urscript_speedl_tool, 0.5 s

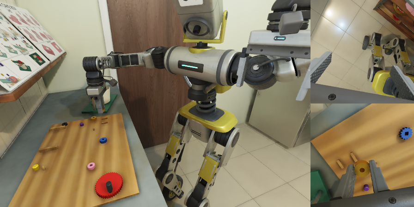R -263 337 642, 0 100 -1, 3 -1 -100, 27. L 257 132 339, 0 100 0, -67 0 74, 110. Base. Camera 441, -1 44 90, 100 3 0

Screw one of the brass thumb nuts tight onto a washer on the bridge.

speedl(in_tool([-0.116, -0.192, -0.102, 0.00, 0.00, -0.36]), a=5) # right
rq_move(254) # right
speedl(in_tool([0.000, 0.000, 0.000, 0.00, 0.00, 0.00]), a=5) # left
rq_move(0) # left
set_base([0.000, 0.000, 0.000])
